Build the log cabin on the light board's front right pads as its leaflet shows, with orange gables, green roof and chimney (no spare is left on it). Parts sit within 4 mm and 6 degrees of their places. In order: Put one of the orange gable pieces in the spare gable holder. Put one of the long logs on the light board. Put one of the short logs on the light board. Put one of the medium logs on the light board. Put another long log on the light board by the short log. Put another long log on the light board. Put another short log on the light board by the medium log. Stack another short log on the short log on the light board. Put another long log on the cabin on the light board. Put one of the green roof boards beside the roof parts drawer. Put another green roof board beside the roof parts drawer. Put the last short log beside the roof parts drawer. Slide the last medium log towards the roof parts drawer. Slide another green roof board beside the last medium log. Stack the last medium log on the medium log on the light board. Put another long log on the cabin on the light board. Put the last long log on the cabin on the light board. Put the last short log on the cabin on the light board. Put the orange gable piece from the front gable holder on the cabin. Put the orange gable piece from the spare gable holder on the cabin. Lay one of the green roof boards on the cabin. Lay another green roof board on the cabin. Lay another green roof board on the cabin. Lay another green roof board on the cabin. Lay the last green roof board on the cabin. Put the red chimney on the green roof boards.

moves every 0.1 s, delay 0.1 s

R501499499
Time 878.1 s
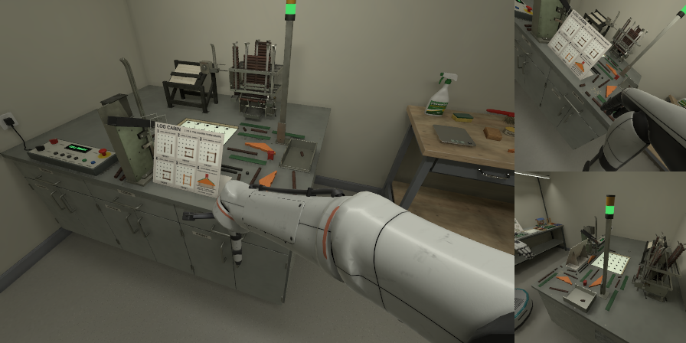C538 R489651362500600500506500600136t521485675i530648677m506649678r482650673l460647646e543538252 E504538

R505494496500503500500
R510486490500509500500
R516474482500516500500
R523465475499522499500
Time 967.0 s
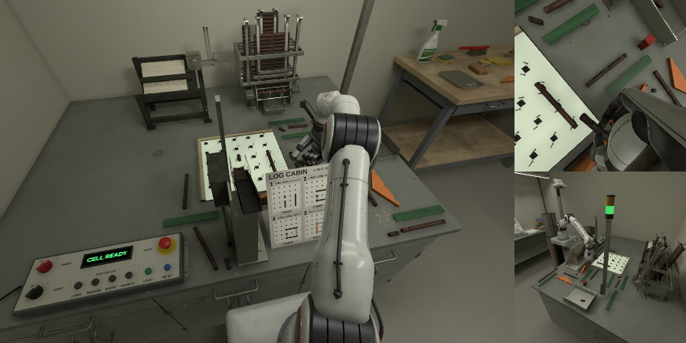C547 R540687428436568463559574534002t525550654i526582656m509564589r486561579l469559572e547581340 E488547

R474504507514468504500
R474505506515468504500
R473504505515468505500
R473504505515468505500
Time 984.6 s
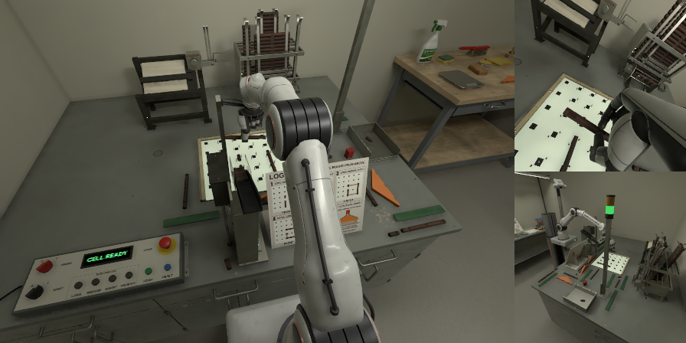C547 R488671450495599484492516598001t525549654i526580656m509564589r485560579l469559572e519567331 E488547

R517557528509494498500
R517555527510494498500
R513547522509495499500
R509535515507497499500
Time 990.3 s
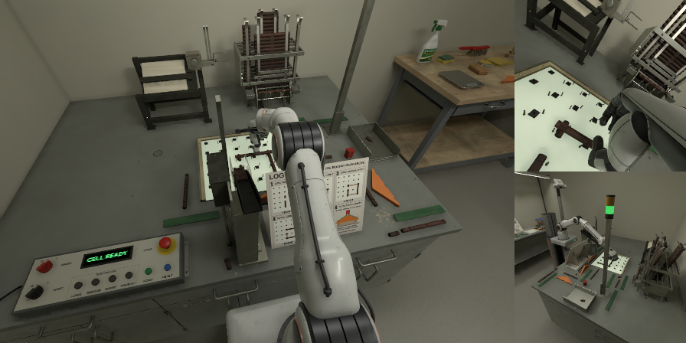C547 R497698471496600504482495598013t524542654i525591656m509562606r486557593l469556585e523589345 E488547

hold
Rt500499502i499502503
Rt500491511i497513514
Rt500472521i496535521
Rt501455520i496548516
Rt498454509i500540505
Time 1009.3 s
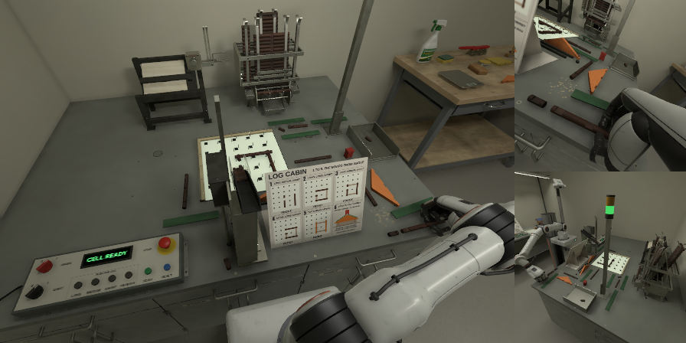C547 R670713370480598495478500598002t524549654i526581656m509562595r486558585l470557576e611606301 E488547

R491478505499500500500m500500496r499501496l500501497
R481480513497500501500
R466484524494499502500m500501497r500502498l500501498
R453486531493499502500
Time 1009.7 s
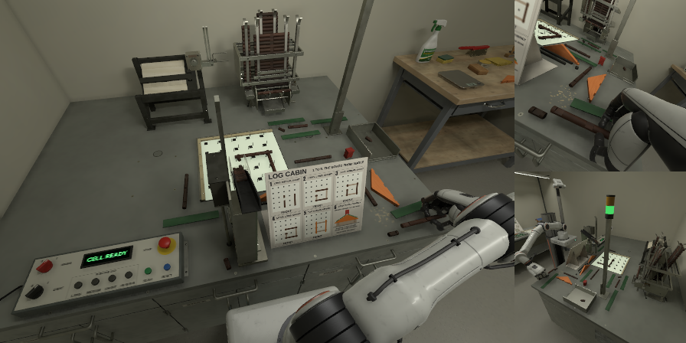C547 R666705373480598494479502598002t524549654i526581656m509562591r486559581l469559573e608599303 E488547

R445486536493499502500m500502499r500502499
R443485536493500502500
R443484536494500502500
R442483536495500501500
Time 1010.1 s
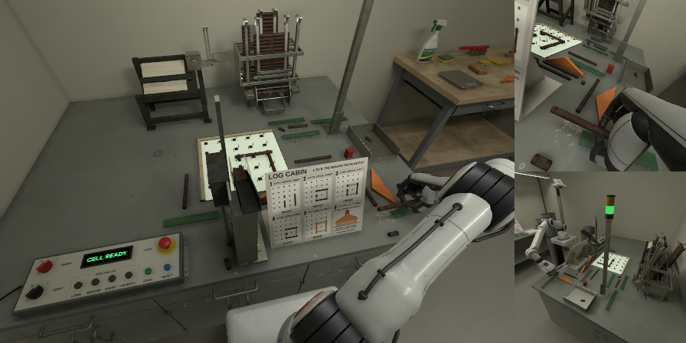C547 R644700387477596483478511597002t524549654i526581656m509564589r486560580l469559572e598588312 E488547

R442483534495501500500
R440484533495501500500
R440486530496500500500
R438487528497499500500
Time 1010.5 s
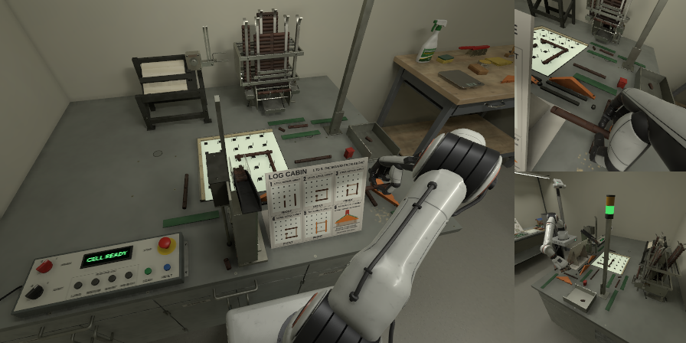C547 R619693402476594475479520596003t524549654i526581656m509564589r486560580l469559572e584578320 E488547

R436490526497499499500
R435494524498499498500
R435498521499499498500
R433500518500499498500
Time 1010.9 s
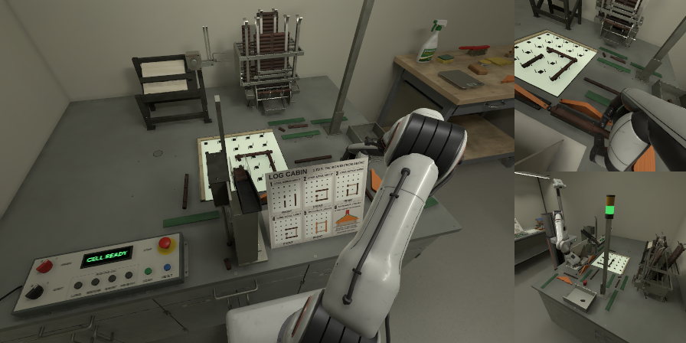C547 R591689414478593470478525594003t524549654i526581656m509564589r486560580l469559572e570572326 E488547

R433504516502499498500
R433507515503500498500
R434509513503500499500
R433511512503500499500
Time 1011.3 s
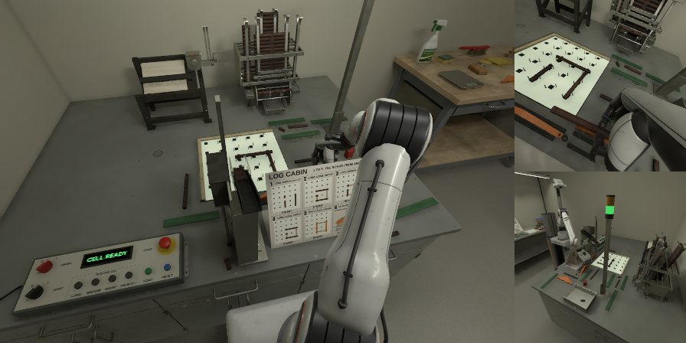C547 R562691422482594471478525594003t524549654i526581656m509564589r486560580l469559572e557568329 E488547

R435513511504501499500
R434514511504501500500
R438514510504501500500
R443514510505501500500
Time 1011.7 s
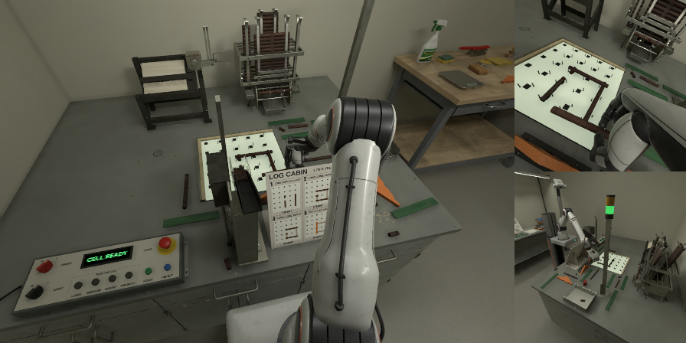C547 R533697428483595474479522595003t524549654i526581656m509564589r486560580l469559572e543568332 E488547

R455511507504501500500
R470507504503501500500
R486503502
hold
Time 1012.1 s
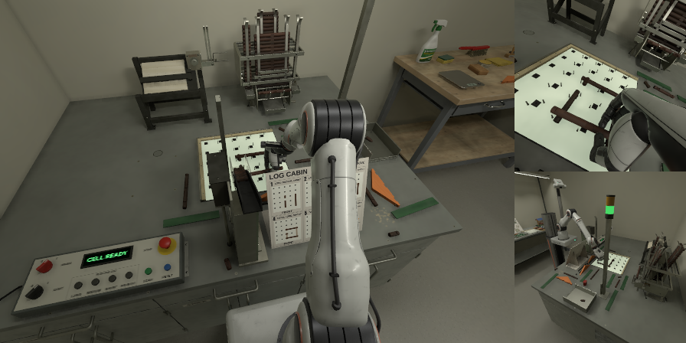C547 R513702431484596478480518596003t524549654i526581656m509564589r486560580l469559572e534570334 E488547

hold
R501498500
R500499500
R501504499500502501500
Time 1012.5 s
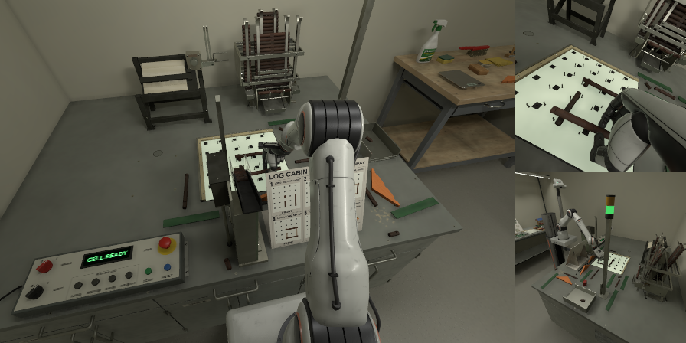C547 R512703432483596479480517596003t524549654i526581656m509564589r486560580l469559572e534570335 E488547

R503510499500503502500
R503513499500502502500
R501513499
R500511499
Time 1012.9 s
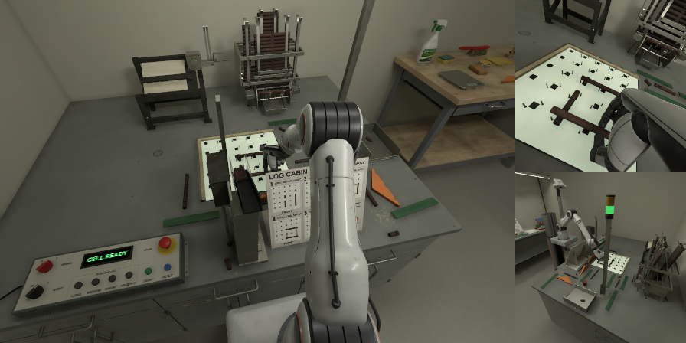C547 R512707432481596479482517597003t524549654i526581656m509564589r486560580l469559572e534572336 E488547

R500507499
R500503499
hold
hold
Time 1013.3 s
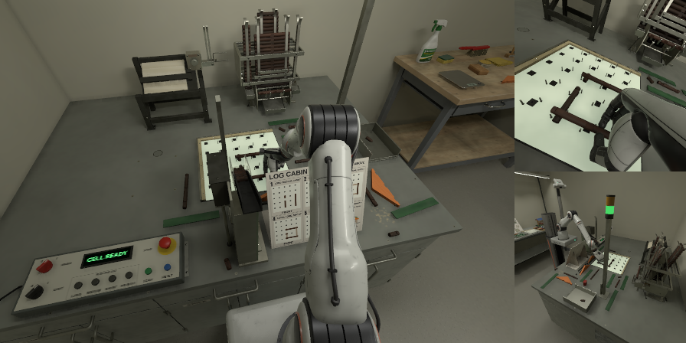C547 R512710432480596479482517597003t524549654i526581656m509564589r486560580l469559572e534574337 E488547

hold
hold
R501499499
hold
R501499499
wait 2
Rt500504499i500497499
Rt501500500i500499500
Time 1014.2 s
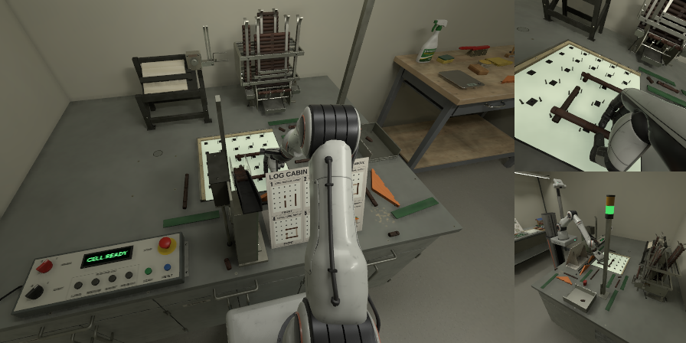C547 R513710432481596480482517597003t524549654i526581656m509564589r486560580l469559572e534574337 E488547

Rt500499500i500501500
Rt500498500i500502500
Rt500498499i500503499
Rt500497500i500503500
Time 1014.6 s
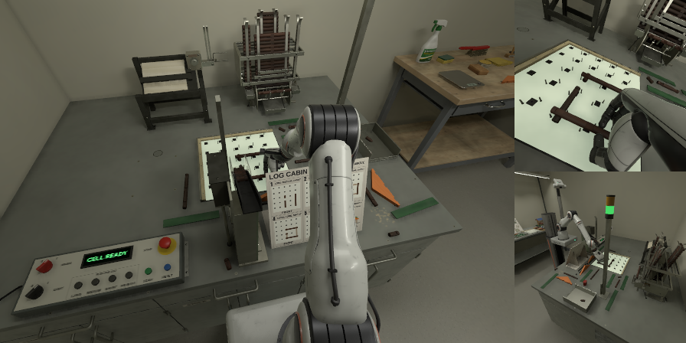C547 R513710432481596480482517597006t524547655i526583656m509564589r486560580l469559572e534574337 E488547

Rt500496500i499506500m500499506r500500504l501498504
Rm500499508r500498505l500498504
Ri499504500m500499508r500497510l501498508
Rm499500508l501498506
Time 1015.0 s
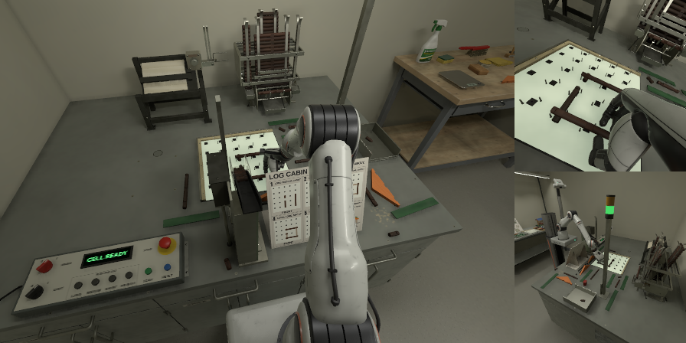C547 R513710432481596480482517597012t524543654i525589656m509563596r486559584l469557576e534574337 E488547

Rm499499508r500500505l500500504
Rm500498505r500500503l500500502
Rm500500503r500500503l500500503
Rm500500502
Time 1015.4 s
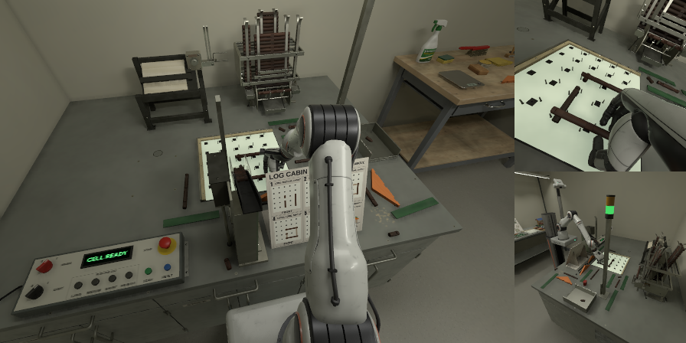C547 R513710432481596480482517597012t524542654i525591656m509561604r486558591l469556582e534574337 E488547

R500494499m500501502r500500502
R500485499l501500501
R504479499499502500500
R510479498498506502500
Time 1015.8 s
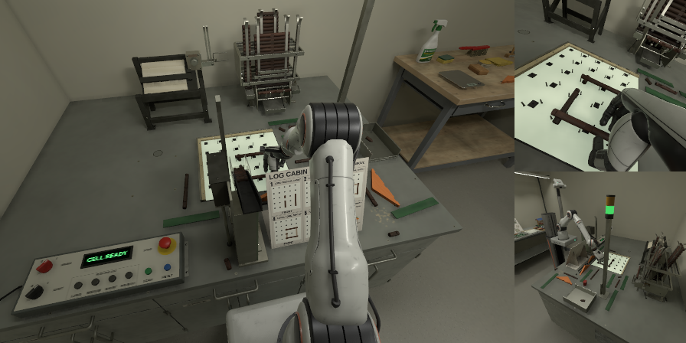C547 R513706431480596480483517597013t524542654i525591656m509562605r486558594l470556584e534572336 E488547

R520482498495514504500
R533486498492522505500
R543488498490528506500
R549489498489532507500
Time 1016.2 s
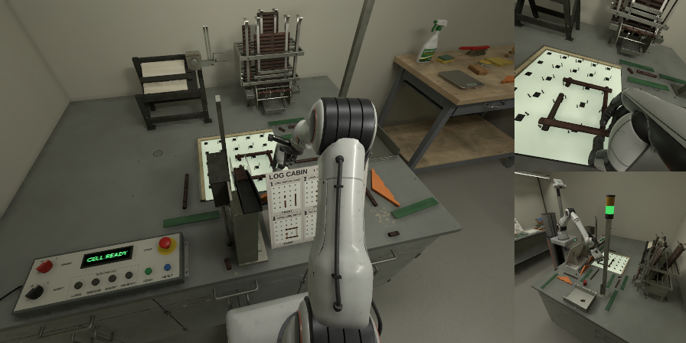C547 R523699431469592478506525597013t524542654i525591656m509562605r486558594l470556584e538568333 E488547

R551487498488533507500
R552486497487533505500
R552485497486533504500
R552485496486533503500
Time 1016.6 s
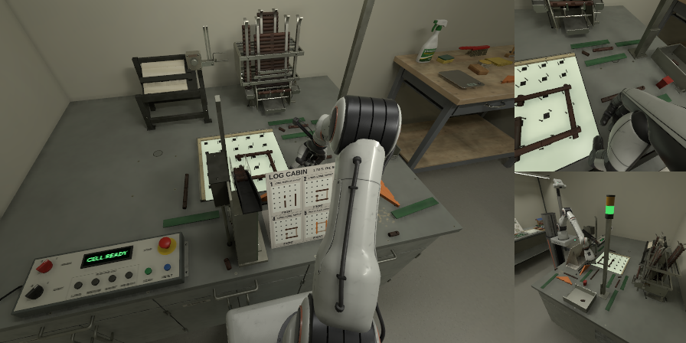C547 R546692430447583485552546572013t524542654i525591656m509562605r486558594l470556584e548566330 E488547

R551488495485533502500
R548491493486533502500
R546496490486533503500
R544500487487533503500
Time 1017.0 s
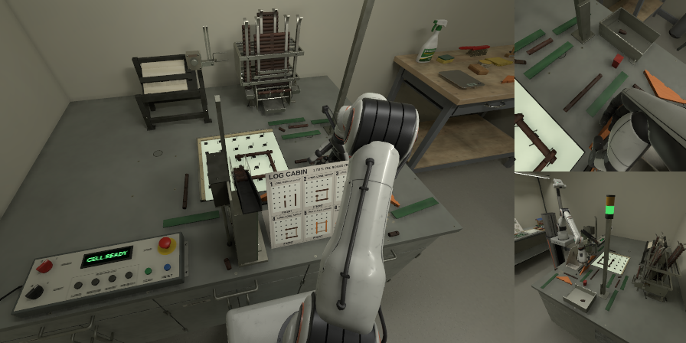C547 R565688429438579497573559533013t524542654i525591656m509562605r486558594l470556584e553567330 E488547

R542505486487533504500
R539508484487533505500
R538511483488533505500
R538512481488533504500
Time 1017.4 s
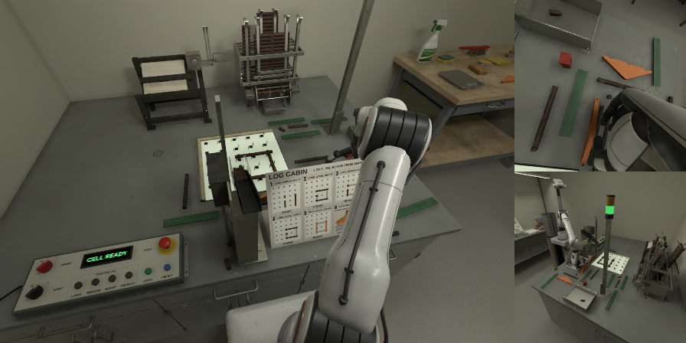C547 R583691423435575515572567483013t524542654i525591656m509562605r486558594l470556584e561572330 E488547

R538512479487533505500
R537512478487533505500
R536512476487532505500
R534511474487532505500
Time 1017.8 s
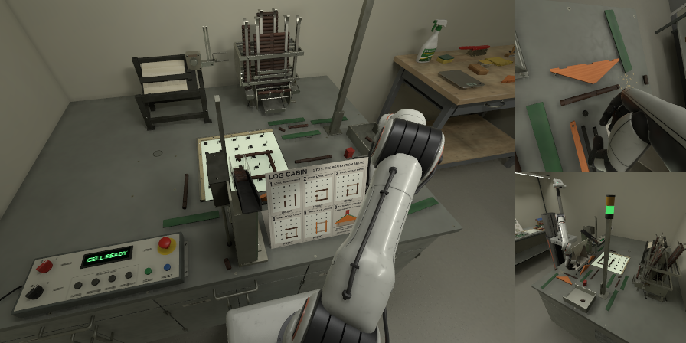C547 R600696416442574533546564438013t524542654i525591656m509562605r486558594l470556584e570579331 E488547

R531509471487533505500
R527507468487533505500
R524505467487533504500
R521504466487532504500
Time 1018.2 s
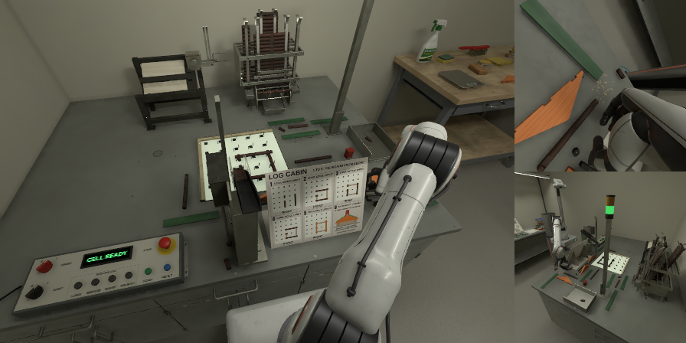C547 R614700403457578545503551414013t524542654i525591656m509562605r486558594l470556584e580585329 E488547

R517503464487532505500
R514502464486532505500
R512501464486532504500
R509502465486532504500
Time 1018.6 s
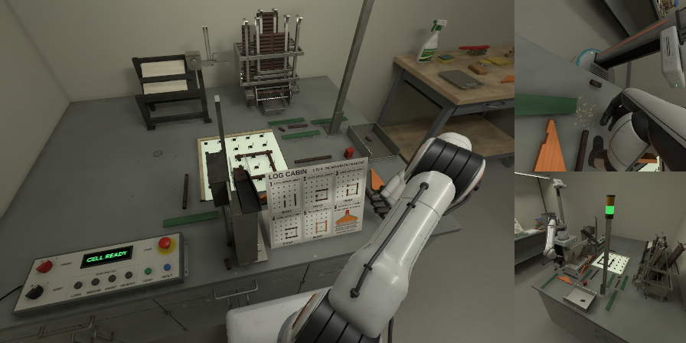C547 R623702388475585546456532416013t524542654i525591656m509562605r486558594l470556584e587585323 E488547

R508501465485532504500
R506501466485532504500
R506502467485531504500
R506503467486530504500
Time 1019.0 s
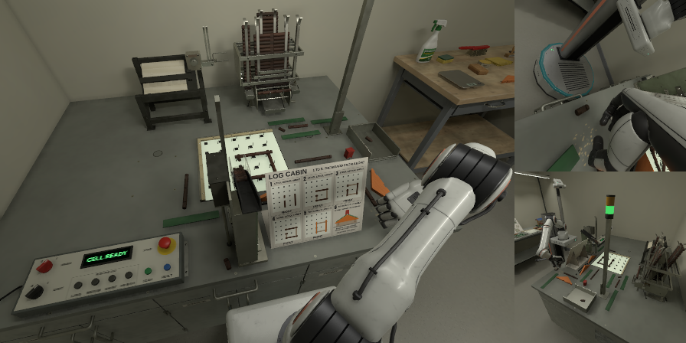C547 R627704373490593534418512444013t524542654i525591656m509562605r486558594l470556584e591583317 E488547

R505503472488526504500
R504502479491519503500
R502501487494512502500
R500500494
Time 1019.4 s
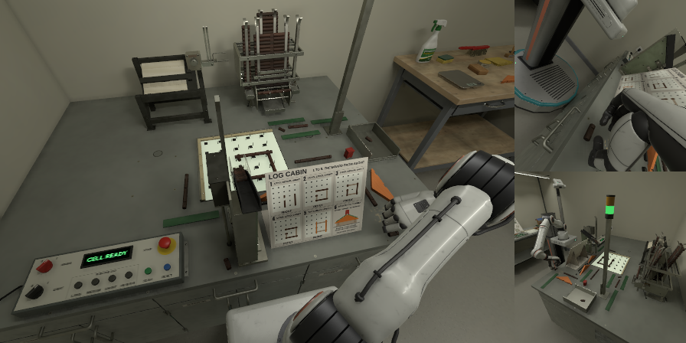C547 R630705361495598521403501475013t524542654i525591656m509562605r486558594l470556584e596582311 E488547

hold
hold
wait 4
Rt499494500i499506500
Rt499490501i499510500
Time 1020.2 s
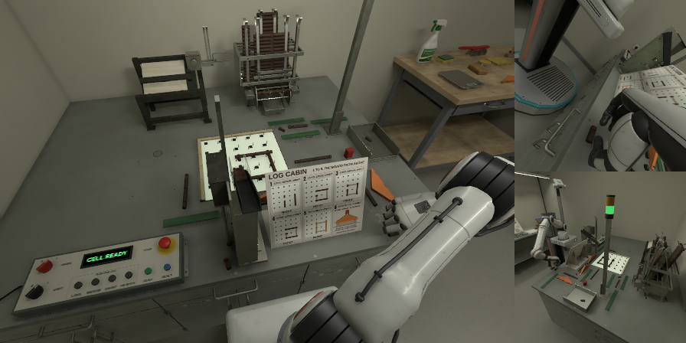C547 R630706361495598520403500477013t524542654i525591656m509562605r486558594l470556584e596583311 E488547

hold
Rt500495500
hold
hold
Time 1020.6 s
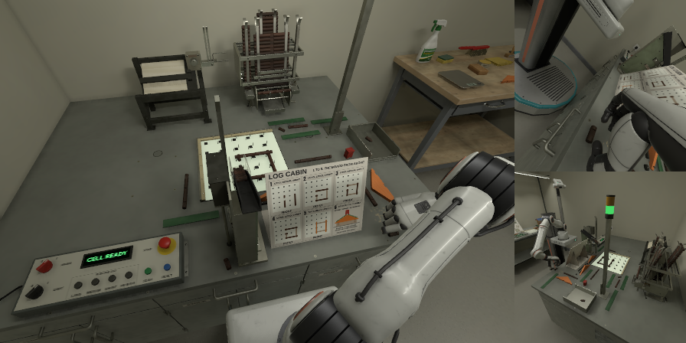C547 R630706361495598520403500477027t523533655i524600656m509562605r486558594l470556584e596583311 E488547

R499503499
R499510499
R499514500
R499513500
R499510500
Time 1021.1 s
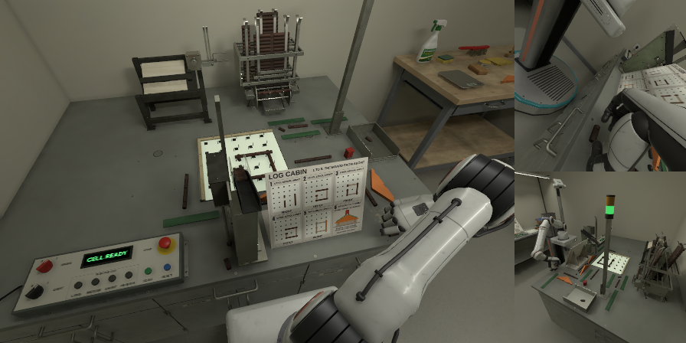C547 R630710361495598520403500477027t523533655i524601656m509562606r486558594l470556584e597585311 E488547

R499507499
R500504499
hold
hold
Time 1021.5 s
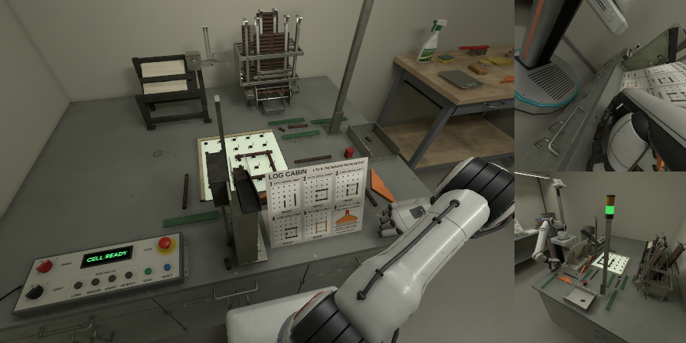C547 R630713361495598520403500477027t523533655i524601656m509562606r486558594l470556584e598587312 E488547

hold
Rt501508500i500495500
hold
hold
Ri500496500
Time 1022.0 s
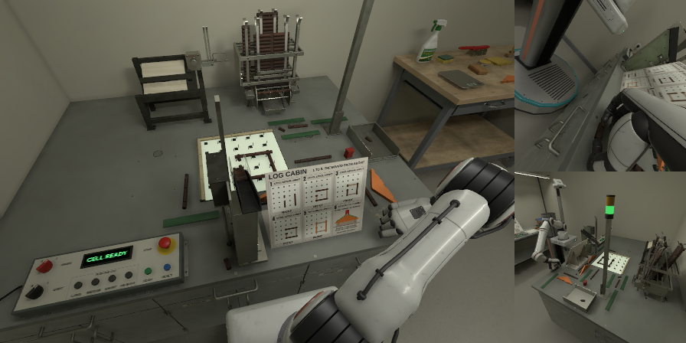C547 R630713361495598520403500477019t524539655i524597656m509562605r486558594l470556584e598587312 E488547

Rt499498500i500499500
Rt500500499i501497499m500500497r500500497l500500498
Rt500503498i501495498m500499495r500500496l501500496
Rr500500496
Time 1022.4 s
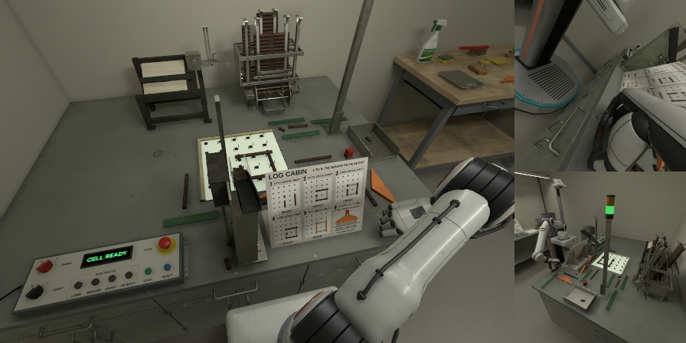C547 R630713361495598520403500477019t524538655i524596656m509562605r486558593l470556584e598587312 E488547

Rt501506499i501495499m500500495r500500496l501501496
Rm500500495r500500496l501501496
Rr500500496
Ri500494498m500500496r500501496l500501497
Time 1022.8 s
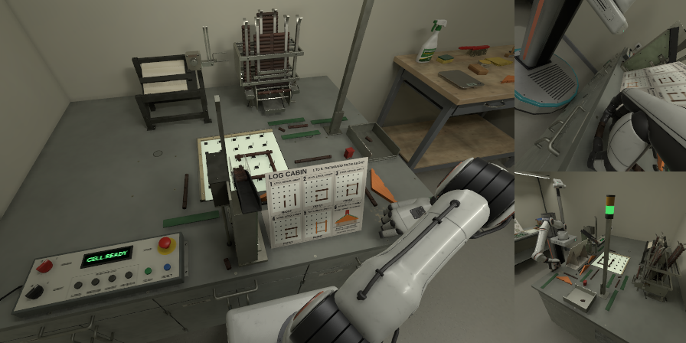C547 R630713361495598520403500477017t524540655i525594656m509562597r486557587l470557578e598587312 E488547

Rt500505498m500500496r499501496l500501497
hold
R499494500m500500496r499501496l500501497
R499485500
